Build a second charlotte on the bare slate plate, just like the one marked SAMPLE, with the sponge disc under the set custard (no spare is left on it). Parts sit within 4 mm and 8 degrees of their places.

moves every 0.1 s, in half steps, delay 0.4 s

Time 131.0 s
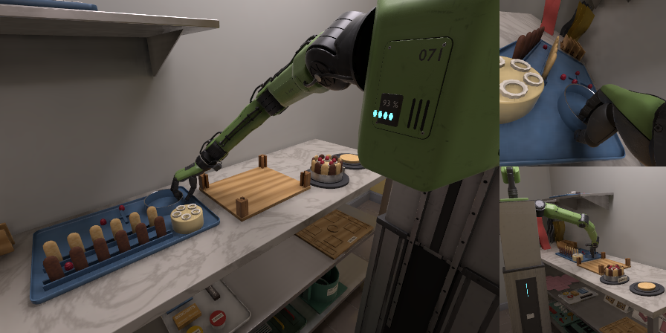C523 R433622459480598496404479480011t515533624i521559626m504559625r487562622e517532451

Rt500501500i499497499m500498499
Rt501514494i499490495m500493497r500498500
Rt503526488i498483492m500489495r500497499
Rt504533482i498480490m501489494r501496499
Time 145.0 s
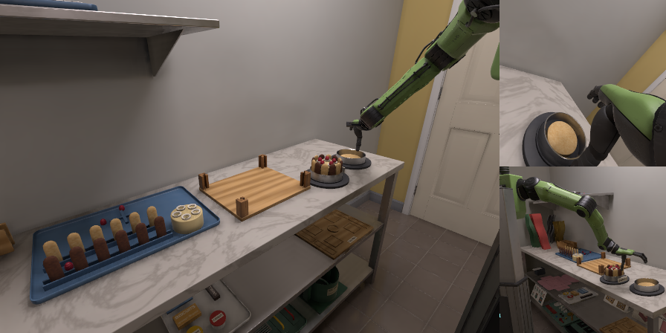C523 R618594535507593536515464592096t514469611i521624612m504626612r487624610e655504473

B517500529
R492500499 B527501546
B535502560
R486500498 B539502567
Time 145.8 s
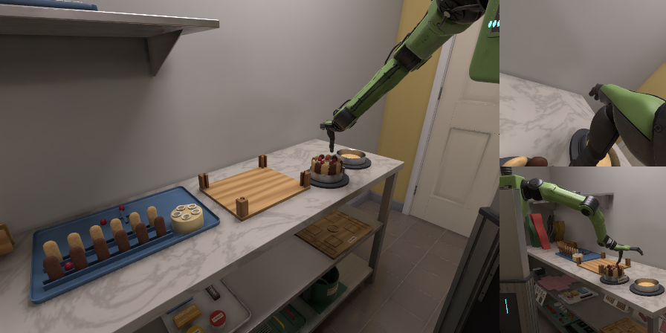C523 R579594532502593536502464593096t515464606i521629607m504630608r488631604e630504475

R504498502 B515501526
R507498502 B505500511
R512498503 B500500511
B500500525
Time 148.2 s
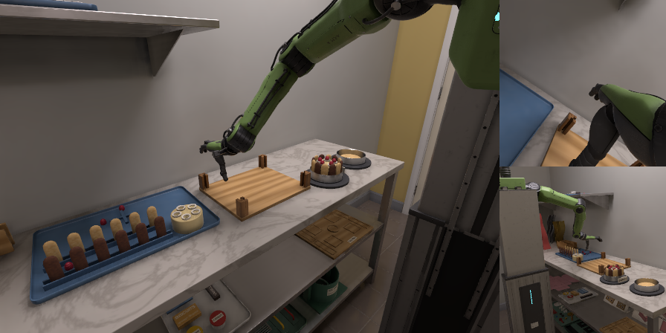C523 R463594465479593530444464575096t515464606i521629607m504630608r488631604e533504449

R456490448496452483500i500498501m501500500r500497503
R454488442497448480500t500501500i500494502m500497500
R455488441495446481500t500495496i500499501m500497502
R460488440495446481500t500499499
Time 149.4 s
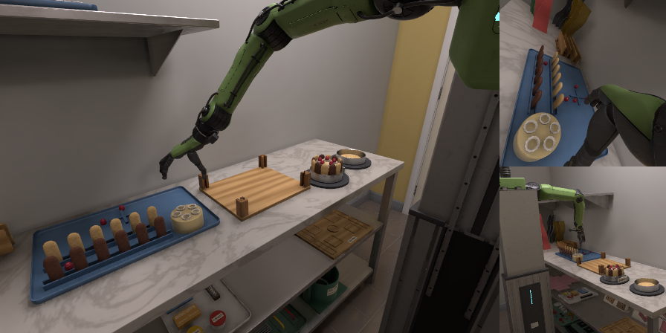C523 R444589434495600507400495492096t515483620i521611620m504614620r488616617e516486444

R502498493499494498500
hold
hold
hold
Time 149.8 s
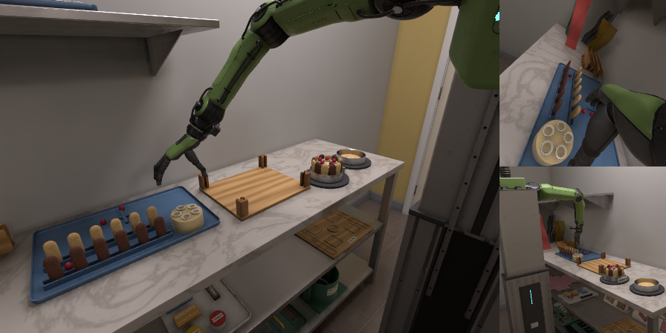C523 R444587427500600501405500468096t515478618i521615619m504616620r488616617e514484442

R502498496
R502498490
R502500490
R501500494
hold
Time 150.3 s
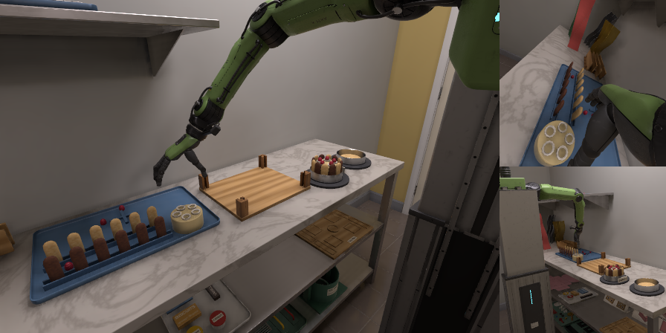C523 R444587426500600501406500466096t515478618i521615619m504616620r488616617e513484442

hold
hold
R500508500e500508500
R500520500e500522500
R500536500e500536500
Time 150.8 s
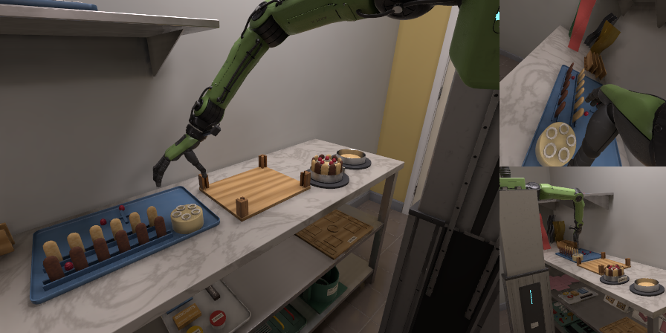C523 R445587425500600501406500466096t515478618i521615619m504616620r488616617e513483442

R498548501e504546502
R498556501e509554505
R499554498e507552505
R498552497499498498500e504548502
R496550498e501546502
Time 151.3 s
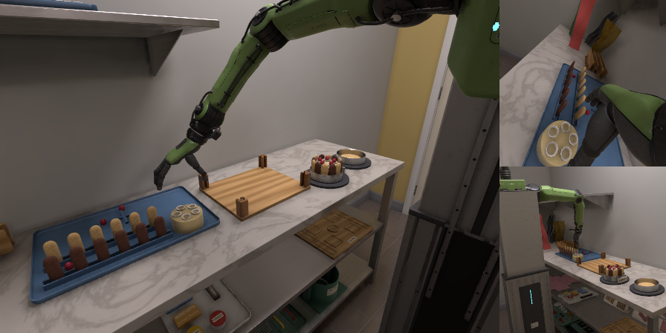C523 R445591425500600501406500466096t515478618i521615619m504616620r488616617e513487442

R494550499e500546500
R494552499e500544500
R494550499e500544500
R496548498e499544498
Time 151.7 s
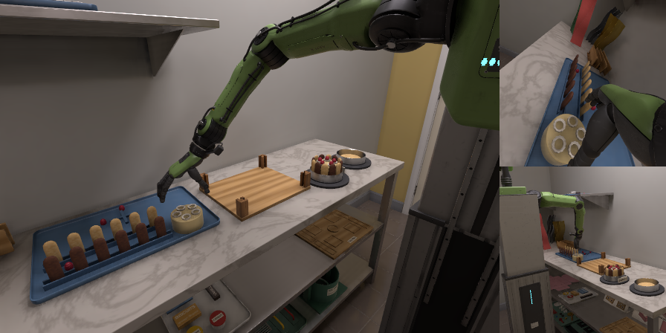C523 R445602425499600500406499466096t515478618i521615619m504616620r488616617e514499443

R496542498e493538495
R496530498e491528495
R497514500
hold
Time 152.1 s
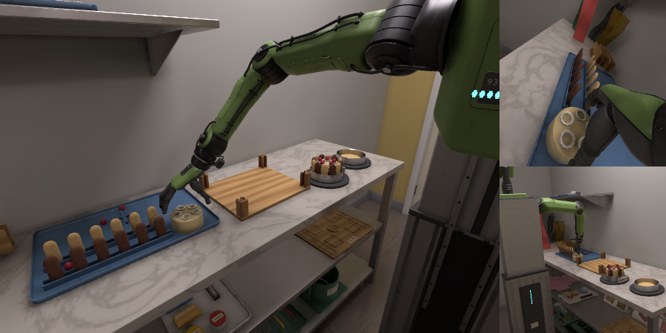C523 R445612425499600500406499466096t515478618i521615619m504616620r488616617e514509443

hold
hold
hold
Rt500506503i500495503m500495503r500494503
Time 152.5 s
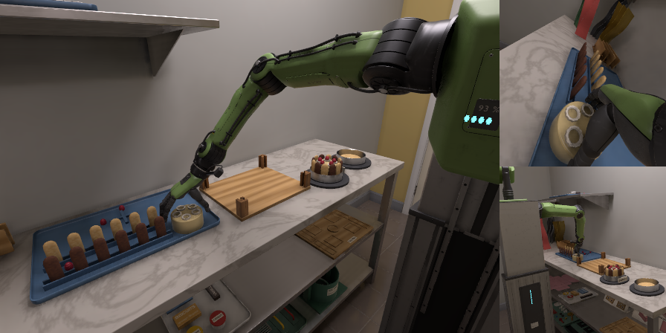C523 R444619425500600500406500466096t515478618i521615619m504616620r488616617e513515442

Rt500514506i500488506m500487505r500486505
Ri500488506m500487504
Rt500511504i500488504m500488503r500489502
Rt500508502i500496501m500489501r500489501
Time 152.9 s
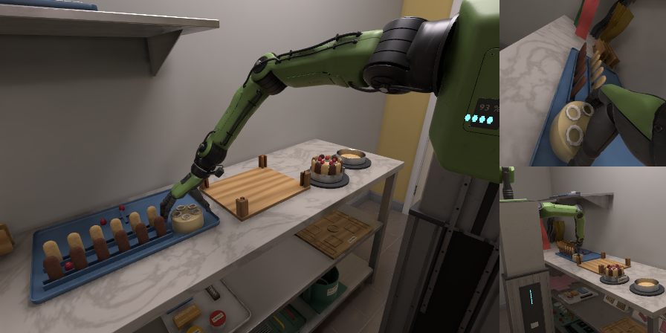C523 R445618425500600500406500466096t515478618i521615619m504616620r488616617e513515442

Rt500502500i500499500m500498500r500497500
Rt500513503i500495502m500496501
Rt501525503i499488503m500493500
Rt501527503i499485504m500491501
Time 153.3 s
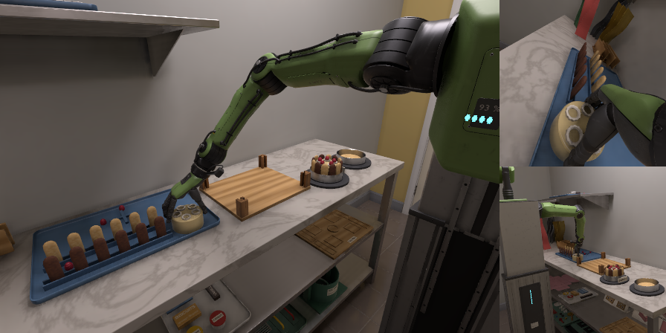C523 R445618425500600500406500466096t515490624i521605624m504603625r488602621e513515442

Rt501530503i499480504m500487500r500498500
Rt501530503i500479504m501485500r500495500
hold
Rr500496501
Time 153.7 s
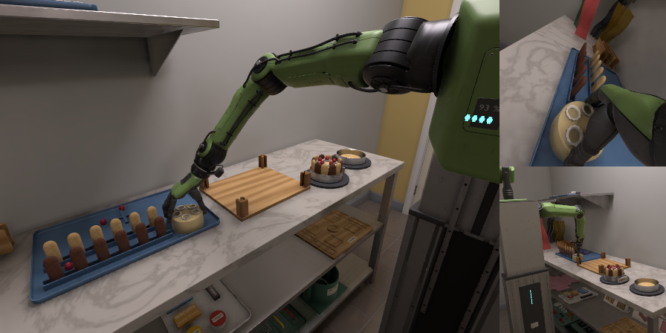C523 R445618425500600500406500466096t515492624i521605624m504602625r488599622e513515442

R500500500
R502494499i499482504r500496500e499490498
R502480499t500532503r500498500e499476498
R500462500e496462498
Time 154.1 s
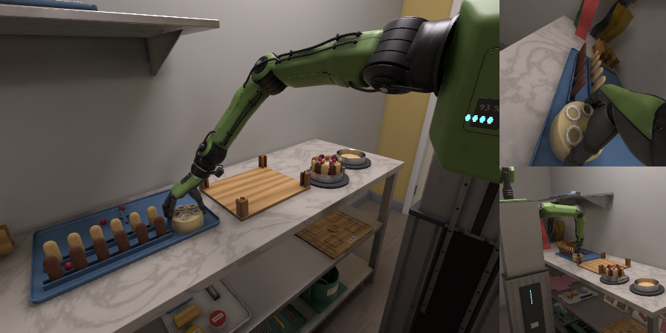C523 R444618425499600500406500466095t515492624i521603625m504601625r488596621e513515442

R502446499e493450495
R502436499e489444493
R503440500e493448495
R504444499e496452498
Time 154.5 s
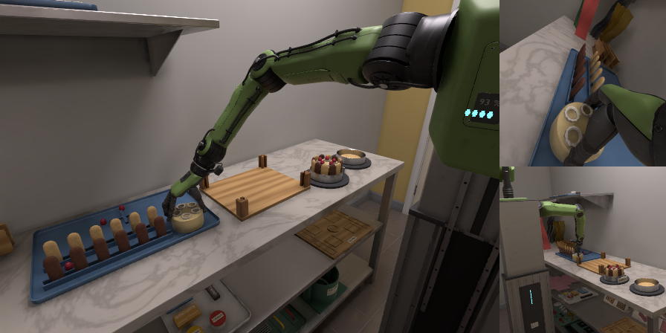C523 R444616425500600500406500466096t515491624i522603625m504600626r488595622e513513442

R506446501e498454497
R506444501e498454497
R507444499e499454498
R506450498e501456502
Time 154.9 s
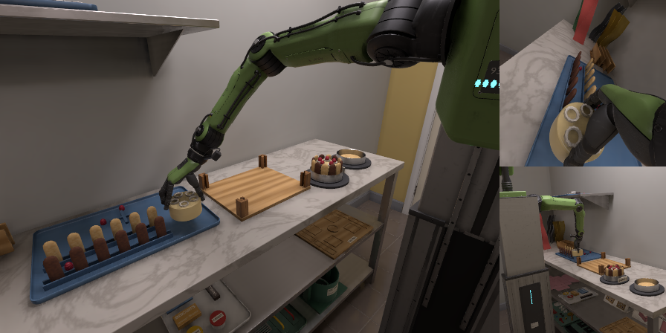C523 R444605425501600500406501465096t515491624i522603625m504600626r488595622e512502441

R506464498e505466503
hold
R503496500
hold
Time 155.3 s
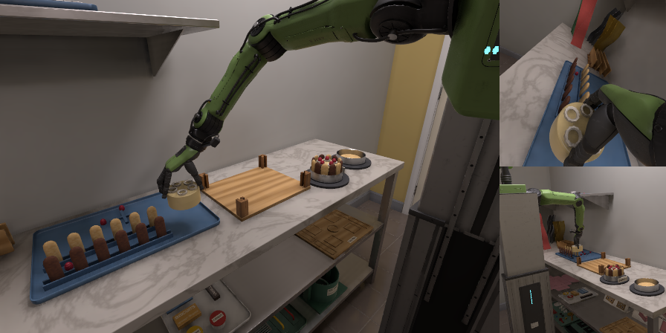C523 R444595425501600500406501465096t515491624i522603625m504600626r488595622e512492441

hold
hold
hold
B494500494
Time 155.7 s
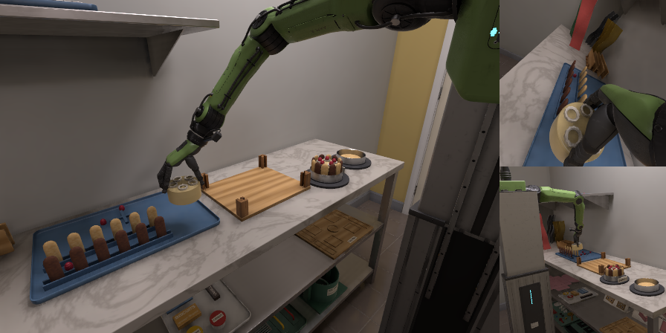C523 R445592425500600500406500466096t515491624i522603625m504600626r488595622e513488442

B482500482
Rt501533503i498482503m501488499r500497500 B470501467
R510494510 B459502455
B449503445
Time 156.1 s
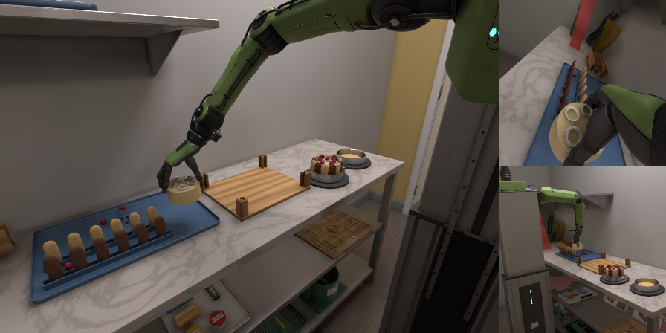C523 R445592425500600500406500466096t515491624i522603625m504600626r488595622e513488442

B441503439
R503496500500502500500 B437504434
B435504431
B435504431
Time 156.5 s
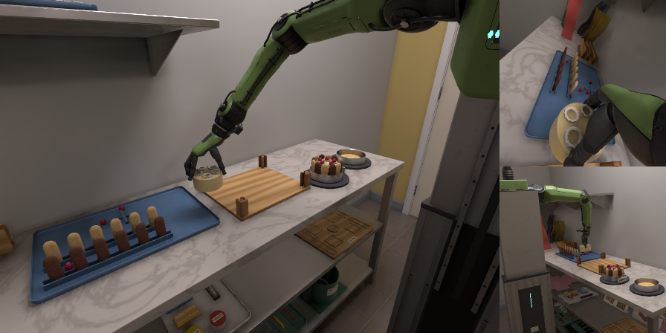C523 R464592450500600500403500476096t515490624i521603625m504599625r487594622e530488456

B438504435
B444503441
B452503449
R494498492 B462502459
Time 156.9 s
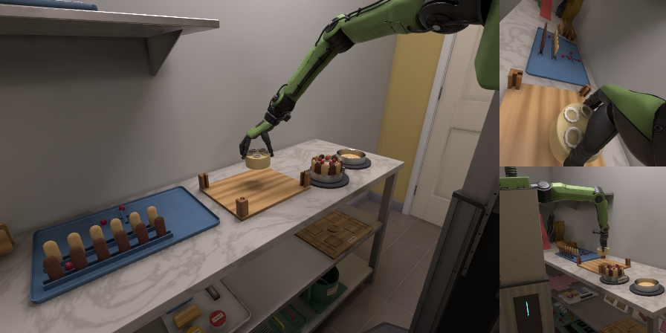C523 R510592491500600500400500497096t515490624i521603625m504599625r487594622e574488483

B473501472
R491498495 B485501487
R489498496502498499500
hold
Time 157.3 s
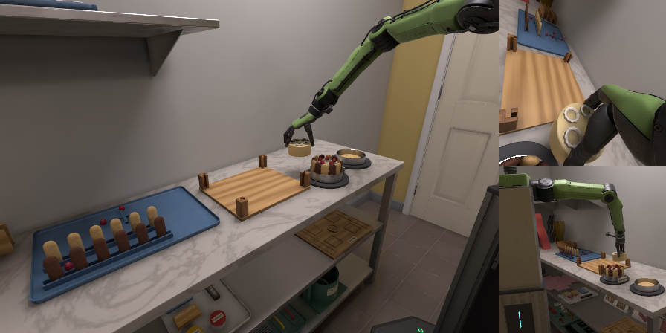C523 R555591519500600500401500514096t515490624i521603625m504599625r487594622e619488500

hold
hold
hold
Ri498483503m501490500r501498500
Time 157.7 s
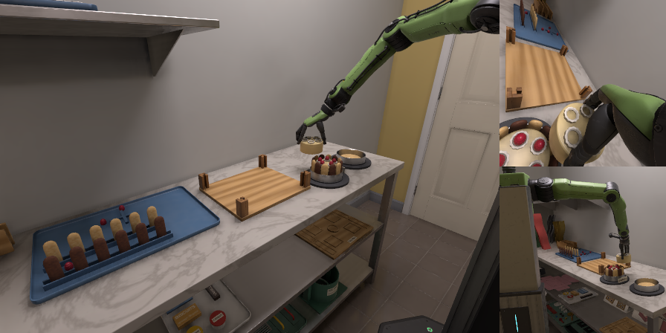C523 R565591523500600500401500517096t515490624i521603625m504599625r487594622e632488504

hold
hold
R512498511499496498500
R528498526495490497500
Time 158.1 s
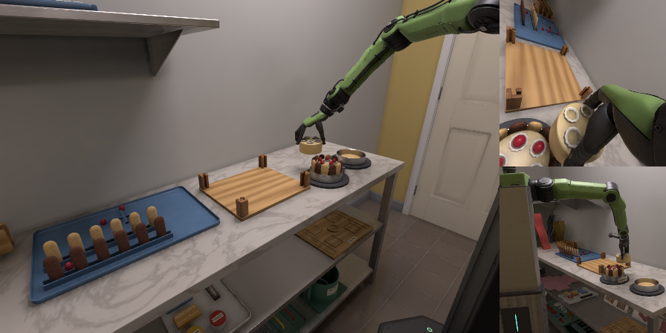C523 R564591523500600500401500517096t515490624i521603625m504599625r487594622e632488504

R551500544493484495500
R571500556492480496500
R590498561492480496500
R603496558495480497500
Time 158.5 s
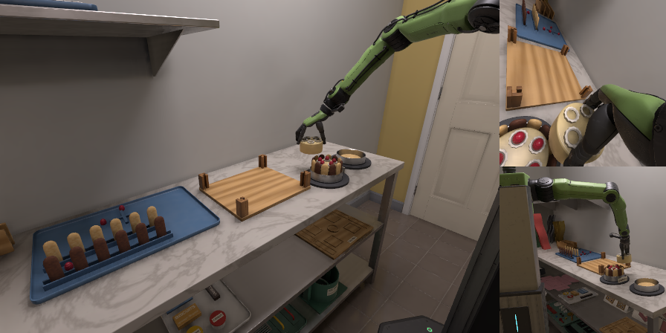C523 R566592525501600500401501515096t515490624i521603625m504599625r488594622e633488504

R611498552497480500500
R617498547500482503500
R618498542502484503500
R614498537505486503500i498484503
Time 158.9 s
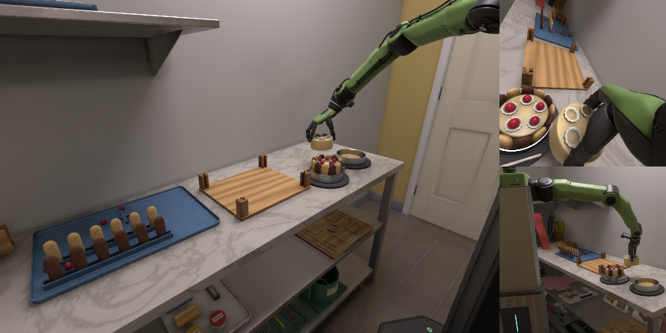C523 R582592536504600494400505500096t515490624i521603625m504599625r488594622e638491504

R602498528507488505500
R583498521508492504500
R557498513506496501500
R535498505503498500500
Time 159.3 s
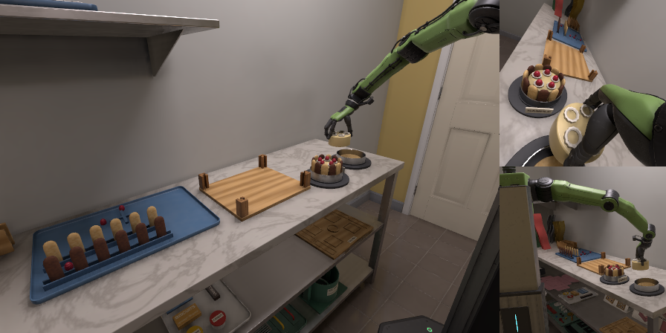C523 R607592547503600495401502487096t515490624i521603625m504599625r488594622e648498503

hold
R503496500
R500496500
hold
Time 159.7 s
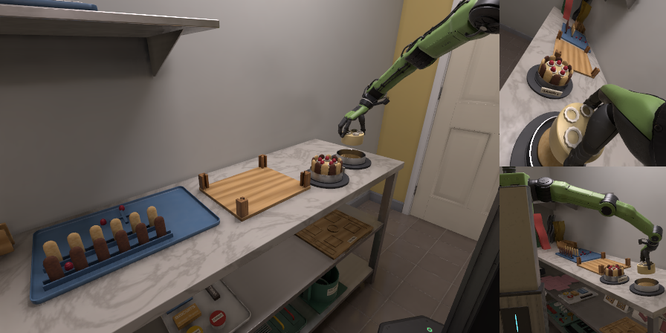C523 R623592551500600499402500482096t515490624i521603625m504599625r488594622e655503501

hold
hold
R496500498503498500500
R492500496
R493500498
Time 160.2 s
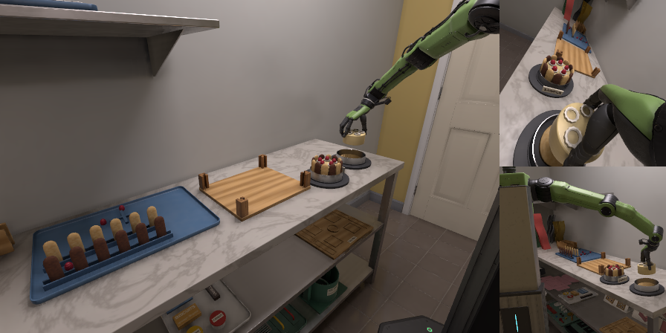C523 R624592551500600499402500482096t515490624i521603625m504599625r488594622e655504501

hold
hold
hold
R500500497
